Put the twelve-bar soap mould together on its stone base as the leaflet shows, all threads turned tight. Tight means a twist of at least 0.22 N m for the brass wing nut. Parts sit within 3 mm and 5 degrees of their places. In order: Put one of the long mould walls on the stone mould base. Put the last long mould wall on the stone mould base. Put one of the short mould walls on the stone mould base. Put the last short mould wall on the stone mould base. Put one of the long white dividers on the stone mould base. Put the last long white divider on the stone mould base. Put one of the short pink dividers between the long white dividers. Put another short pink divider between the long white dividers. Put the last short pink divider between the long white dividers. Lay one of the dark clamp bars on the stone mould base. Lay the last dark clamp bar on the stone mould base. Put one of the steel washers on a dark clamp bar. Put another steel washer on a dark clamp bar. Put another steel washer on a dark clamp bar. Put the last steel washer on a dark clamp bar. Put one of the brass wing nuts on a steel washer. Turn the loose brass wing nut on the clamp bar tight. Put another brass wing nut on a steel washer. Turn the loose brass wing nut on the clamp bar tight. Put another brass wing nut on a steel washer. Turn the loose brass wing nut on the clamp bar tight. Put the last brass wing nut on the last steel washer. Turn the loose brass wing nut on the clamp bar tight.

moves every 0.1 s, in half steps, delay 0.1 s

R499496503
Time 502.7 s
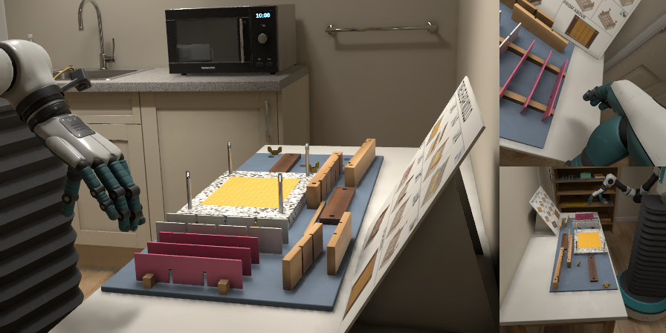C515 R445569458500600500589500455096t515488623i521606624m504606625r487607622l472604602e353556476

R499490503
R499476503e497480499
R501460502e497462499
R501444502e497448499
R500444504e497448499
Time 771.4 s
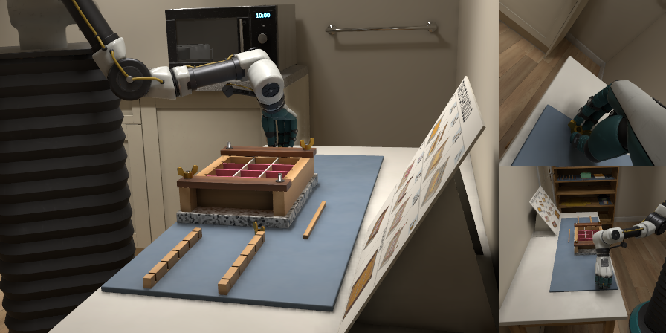C515 R511592656502600506528494596007t516535624i521559626m504556625r488550622l473553610e427542623

R500412500
R498406501
R498418501
R496444501
R498472501
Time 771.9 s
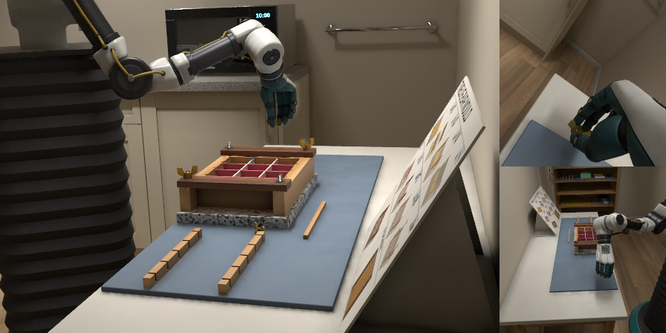C515 R511573656502600506528494596007t516535624i521559626m504556625r488550622l473553610e429541621

Rt501514496i500488496m500496498
R499496503
hold
Rt501512496i499491496
Rt501510497i498492497m500497499
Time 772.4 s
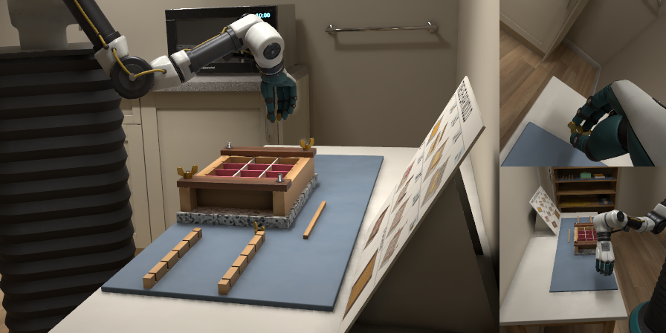C515 R511572656502600506528494596007t515535624i522557626m504556625r488550622l473553610e429541621

B499501495
B495502481
B489504463
B486506450
B485507449
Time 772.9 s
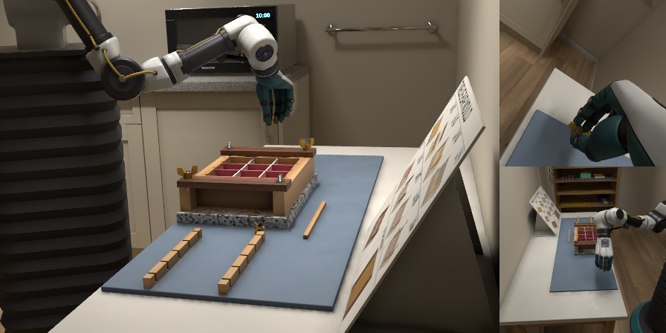C515 R505572643502600506537494593008t515534625i521558626m503556626r488550622l473553610e420541617

B488506458
B492504474
hold
hold
hold
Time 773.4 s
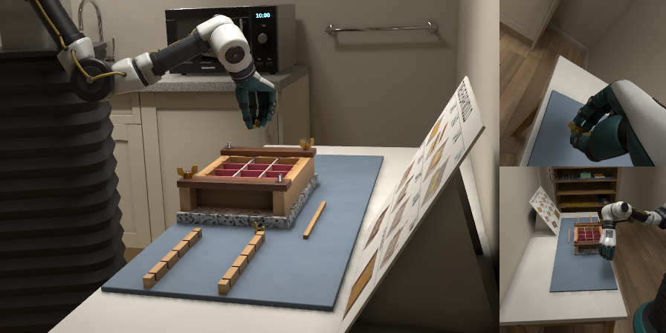C515 R498572633503600505545494589008t515534625i521558626m503556626r488550622l473553610e412541614

hold
hold
hold
hold
hold
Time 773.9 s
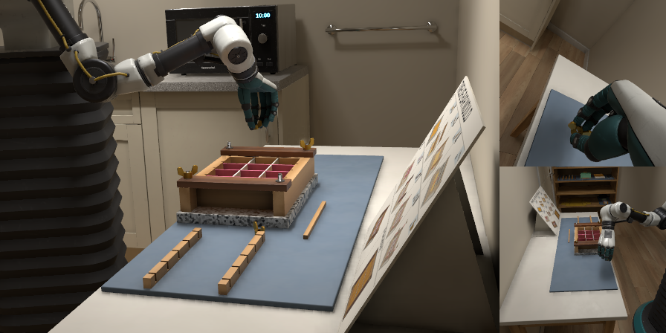C515 R498572633503600505545494589008t515534625i521558626m503556626r488550622l473553610e412541614

hold
R490494474500494500500
R480488443500486500500
R470484413500478500500
R465482400501476502500
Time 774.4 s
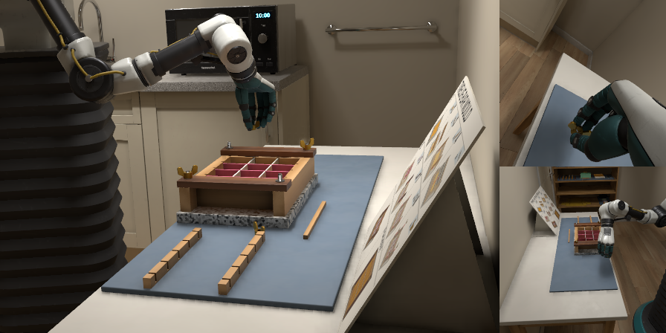C515 R495571624502600506537494593008t515534625i521558626m503556626r488550622l473553610e411539604

R466482395501474502500
R466482395500474500500
R466480397500474500500
R466484402499476503500
R474496422501480502500
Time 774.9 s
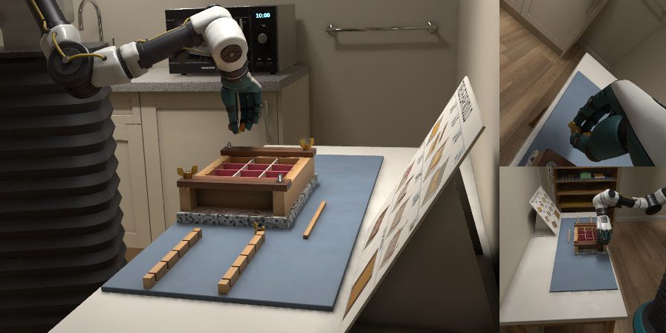C515 R487567597500600506516494599008t515534625i521558626m503556626r488550622l473553610e408529581

R482510447500486500500
R491510476
hold
hold
hold
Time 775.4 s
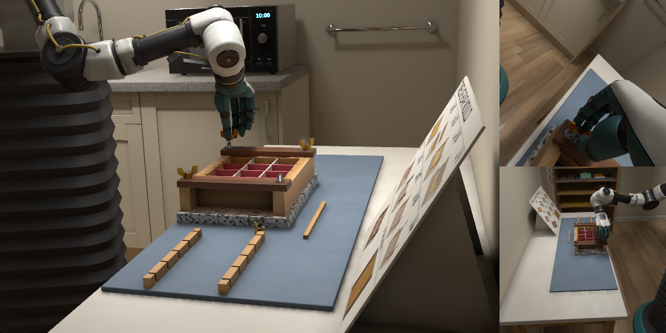C515 R485569590500600506510494599008t515534625i521558626m503556626r488550622l473553610e408527578

R497498503
R496500501
R496502501
R497504503
R497504503
R499504503
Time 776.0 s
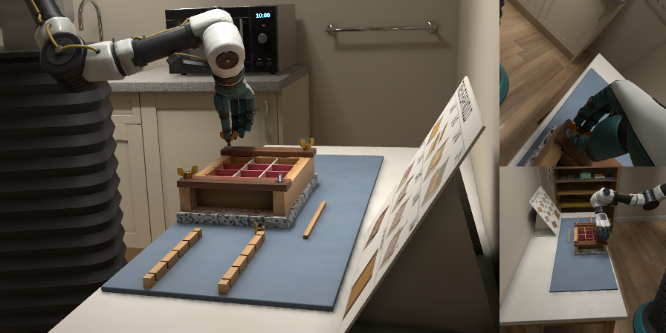C515 R484570590500600506510494599008t515534625i521558626m503556626r488550622l473553610e408528578

R499504503
R499504503
hold
hold
hold
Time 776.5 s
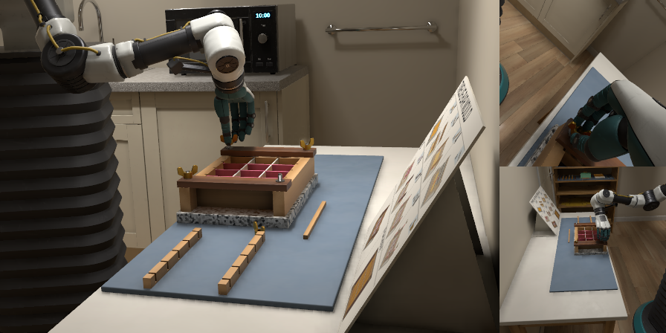C515 R484572590500600506510494599008t515534625i521558626m503556626r488550622l473553610e408528578

R499500503t501513496i500489496
R499504503i500490497
Rt501504499i500497499m500499500
Rt500499500i499502500m500501500r500501500l500501500
Rt500497500i499504500m500503500r500504500l500504500
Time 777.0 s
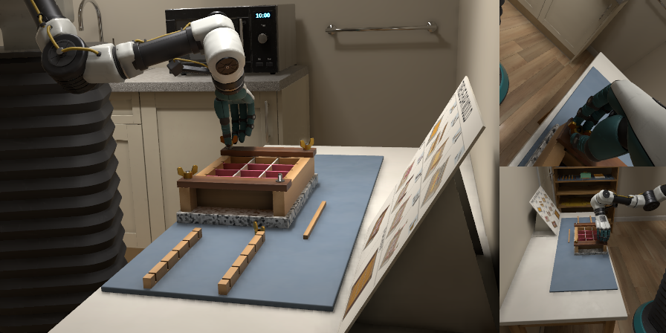C515 R484572590500600506510494599008t515534625i521558626m503556626r488550622l473553610e408528579

Rt500495500i499505500m500505500r500506500l500506500
Rt500487499i500513499m500514499r500519501l500518500
Rt500491500i500510500m500512500r500516500
Rr500511499
Ri500501500r500504499l500504499
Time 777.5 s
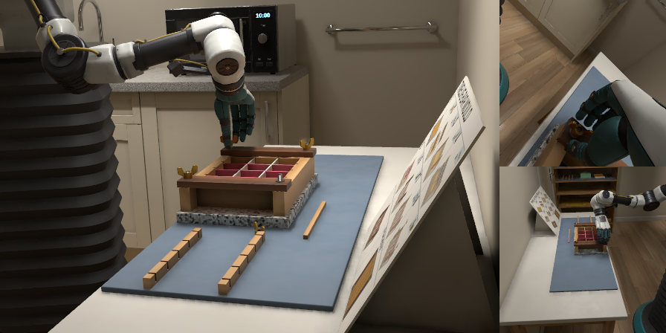C515 R484573590500600506510494599033t515522624i521571626m503570625r488568622l473571610e408528579

Rt500501500r500502500
R496496501498500501500
R491494504492502501500
R485492510487504501500m501500500
R476492527491504499500
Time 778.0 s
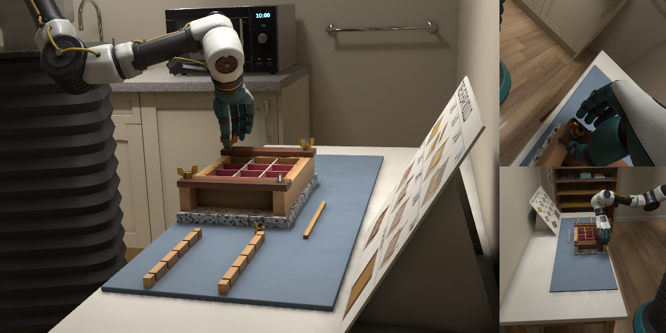C515 R483572591499600501511499599033t515523624i521571626m504571626r488571622l473573609e406529579

R473494541496506500500
R489496549499506498500
R513498551500506500500
R537498539500506500500
R549498522500508500500
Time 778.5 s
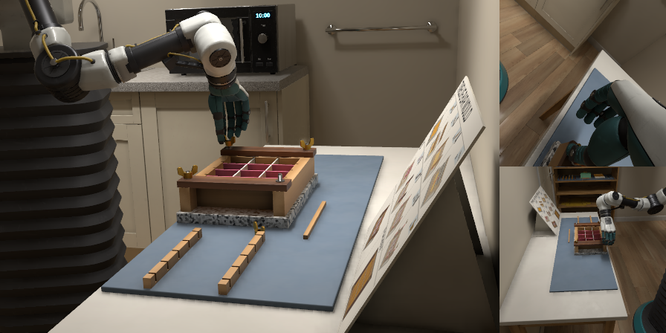C515 R483572601500600499516501599037t516519625i521571626m504571626r488571622l473573609e405534584

R551496493t499505499
R540496470500506500500t497505499
R519496454499506498500
R493500449499508498500t495499500
R469500458500506500500t496496501
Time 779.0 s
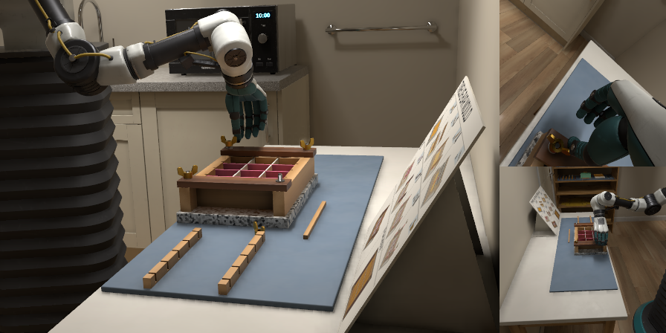C515 R490572595500600500522500597027t515529623i521571626m504571626r488571622l473573609e410530584

R453498478500506500500t498494501
R449498507500506500500t500494501
R457498532500508500500t502495501
R480496548500508500500t504497501
R505496552500506500500
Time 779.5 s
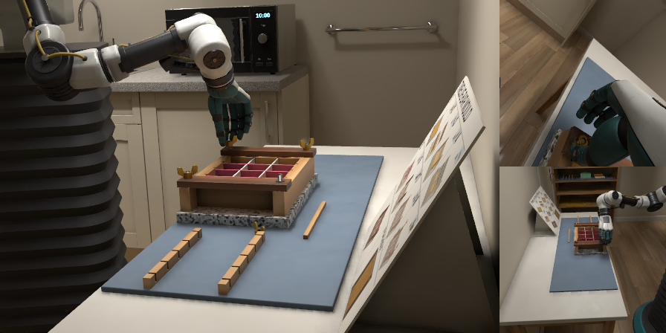C515 R481572596500600499528501596037t511519625i521571626m504571626r488571622l473573609e399532578

R529498540500506500500t505502500
R545498523500506500500t504505499
R551498499500508500500t502507499
R547496477502508499500t499507499
R526496458499506498500t496506499
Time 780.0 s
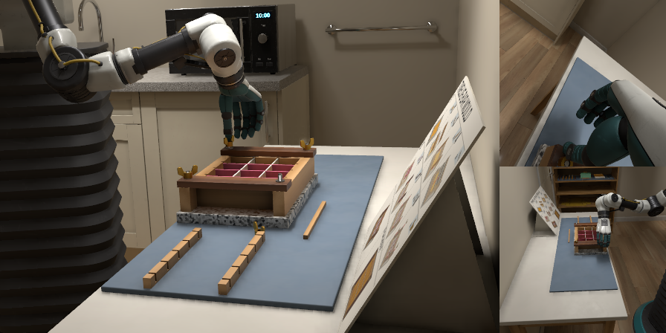C515 R490572600499600500534500594033t521523624i521571626m504571626r488571622l473573609e407533586

R505496447499506498500t494503499
R477500453499506498500t493499500
R459500467500506500500t495495501
R451500495500506500500t497493501
R454496520500506500500t500494501
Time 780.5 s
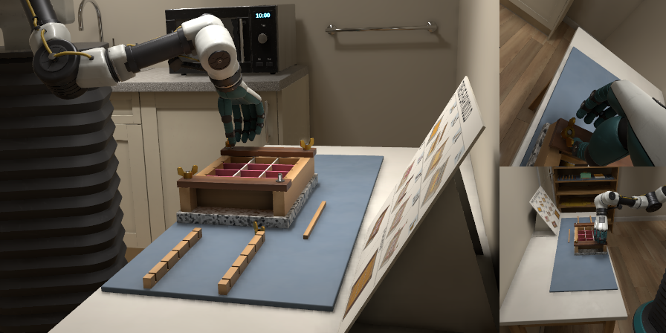C515 R486573591500600500539500592030t511526624i521571626m504571626r488571622l473573609e400530577

R471496541500506500500t502495501
R494496550500508500500t504497501
R521498548500508500500t506500500
R539498534500508500500t506503500
R549498511500506500500t504506499
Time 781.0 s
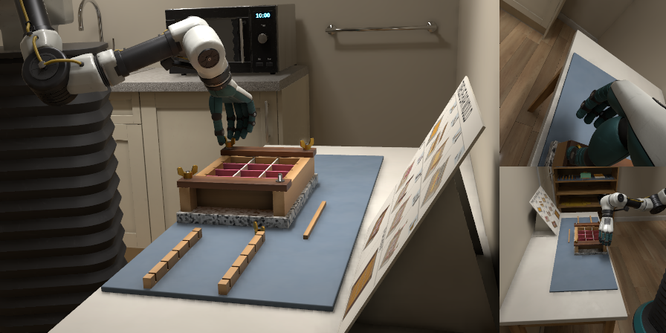C515 R485573601500600500545500589040t516516625i521571626m504571626r488571622l473573609e399535583

R551498487500506500500t501508499
R536496465500506500500t498508499
R515496451499506498500t495506499
R489498451499506498500t493502500
R469500458499506498500t493498501
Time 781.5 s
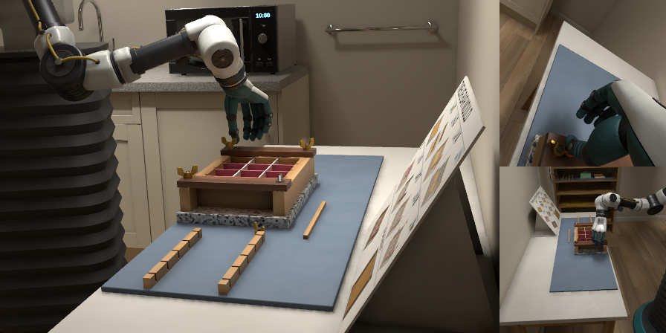C515 R492572595500600500549500587027t519529623i521571626m504571626r488571622l473573609e405533583

R455500483500506500500t495494501
R450498509500506500500t498493501
R462496534500508500500t500493501
R483496550500508500500t502495501
R511496551500508500500t504498501
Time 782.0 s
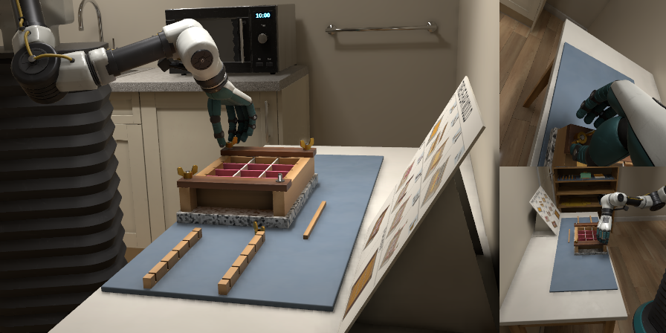C515 R483573596500600500555500583036t510520624i521571626m504571626r488571622l473573609e393533576

R533498541500506500500t506501500
R548498518500506500500
R554498494500506500500t504506499
R542496471499506498500t501508499
R527496453499506498500t495508499
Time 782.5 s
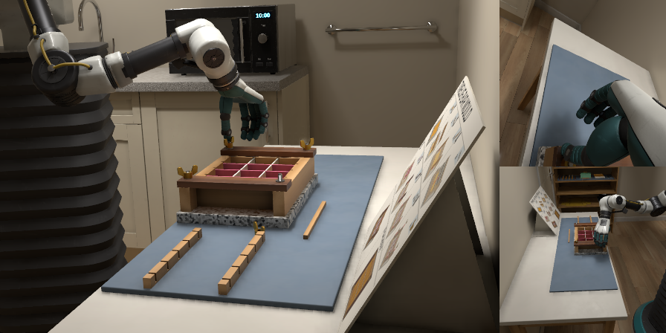C515 R491573599499600500559500580037t521519625i521571626m504571626r488571622l473573609e400536585

R499498449497506499500t493506499
R477498453497506499500t491501500
R458500474500506500500t492496500
R452498497500506500500t495493501
R461498526500506500500t499493501
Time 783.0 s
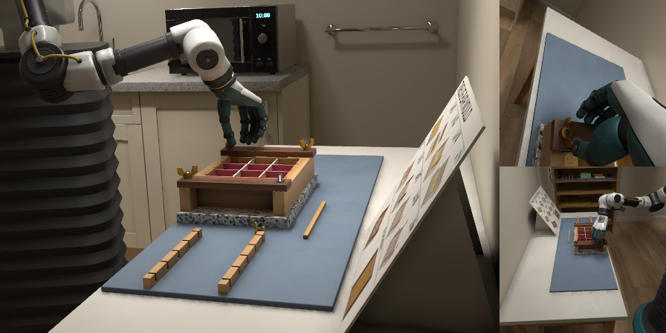C515 R487573591500600500564500577029t511527623i521571626m504571626r488571622l473573609e394532575

R480496542500508500500t501494501
R499496541t503496501
R509498529500504500500t505498501
R510498515t507501501
Rt507504500
